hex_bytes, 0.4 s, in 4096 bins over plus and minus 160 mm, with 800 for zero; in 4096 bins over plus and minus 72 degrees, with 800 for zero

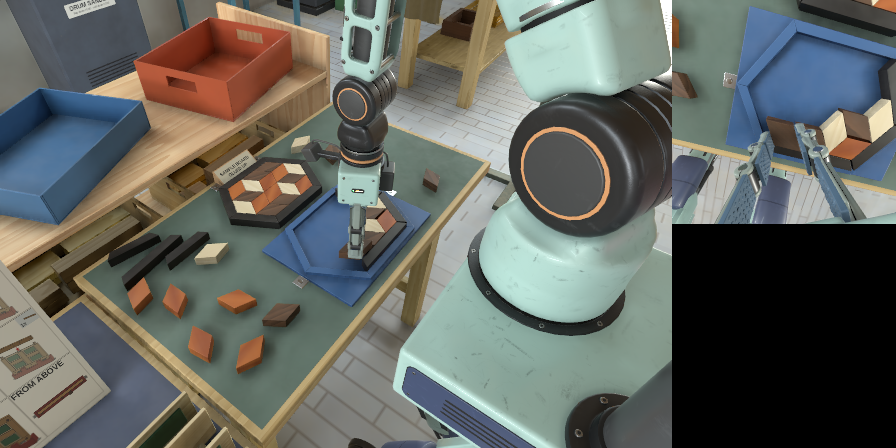R 38 571 528, 0 100 -1, 12 1 99, 33. Base. Camera 1343, 0 71 70, 100 0 0

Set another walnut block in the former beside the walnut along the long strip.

7CB82B8837FD80E7FFC9A800800800
